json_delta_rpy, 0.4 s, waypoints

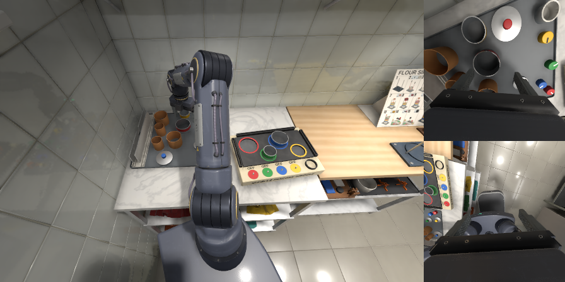R 369 -78 463, 0 0 -100, 0 -100 0, 110. L 109 709 104, 0 -1 -100, 72 -69 0, 91. Base. Head 68 52. Camera 0 72 717, 23 57 -79, 93 -38 0

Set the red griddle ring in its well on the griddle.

{"right": {"position": {"x": 0.3, "y": -1.2, "z": -0.1}}, "left": {"position": {"x": -14.7, "y": 16.4, "z": -30.6}, "rotation": {"roll": 0.2, "pitch": 0.1, "yaw": 0.5}}, "head": {"pan": -0.1, "tilt": 0.0}}
